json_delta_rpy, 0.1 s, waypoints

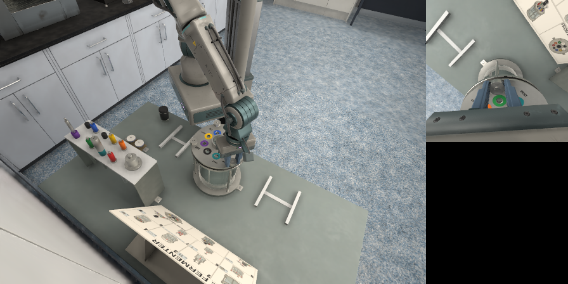R 109 498 234, 0 0 -100, 100 -3 0, 27. Base. Camera 343 852 840, -26 -58 -77, -93 38 3

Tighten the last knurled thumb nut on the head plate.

{"arm": {"position": {"x": -0.5, "y": -1.0, "z": 0.2}, "rotation": {"roll": 0.0, "pitch": 0.0, "yaw": -28.8}, "grip": 0.18}, "base": {"forward": -0.1, "left": 0.0, "turn_left": 0.0}}
